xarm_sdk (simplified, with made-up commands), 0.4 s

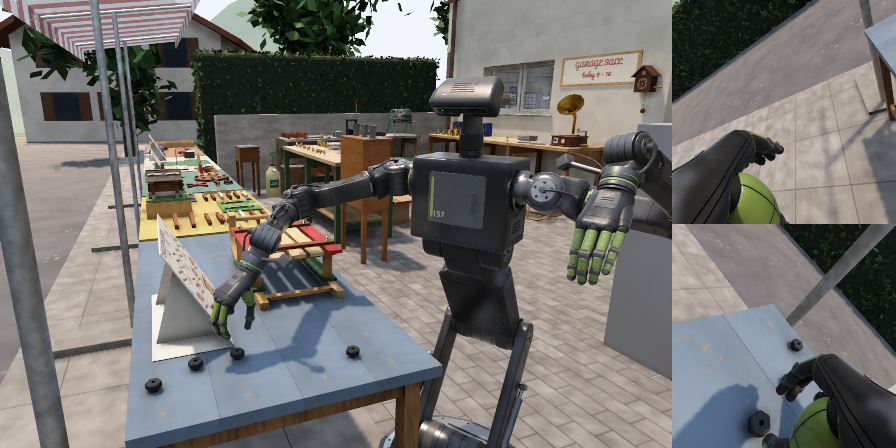R 646 -279 80, -1 0 -100, 99 -13 -1, 44, tips 15 18 124, 23 76 125, 6 76 125, -10 40 66, -22 39 60. L 383 384 311, 0 0 -100, -100 9 0, 96, tips 15 12 123, 21 -106 124, 4 -106 125, -13 -107 122, -28 -104 102. Base. Camera 1264 529 592, -75 -61 -25, -63 78 0
right.set_servo_cartesian([646.1, -278.8, 79.7, -179.6, -0.2, 82.7])
right.set_gripper_position(387)
right.move_thumb(15.1, 17.6, 123.9)
right.move_index(23.3, 76.3, 125.4)
right.move_middle(6.5, 76.4, 125.0)
right.move_ring(-9.8, 40.0, 66.2)
right.move_little(-21.7, 39.4, 60.0)
left.set_servo_cartesian([383.4, 384.3, 311.0, 179.9, -0.3, -94.9])
left.set_gripper_position(850)
left.move_thumb(15.1, 12.0, 123.1)
left.move_index(21.1, -105.7, 124.2)
left.move_middle(4.0, -106.2, 125.3)
left.move_ring(-12.5, -106.9, 121.5)
left.move_little(-28.1, -104.4, 102.2)
base.move(0.0, 0.0, 0.0)

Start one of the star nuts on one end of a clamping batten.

right.set_servo_cartesian([646.0, -280.2, 68.5, -179.9, 0.0, 82.7])
right.set_gripper_position(388)
right.move_thumb(15.2, 17.3, 124.0)
right.move_index(23.3, 76.4, 125.5)
right.move_middle(6.5, 76.6, 125.0)
right.move_ring(-9.9, 40.0, 66.3)
right.move_little(-21.5, 39.4, 60.1)
left.set_servo_cartesian([383.4, 384.3, 311.0, 180.0, -0.2, -94.9])
base.move(0.0, -0.1, 0.0)
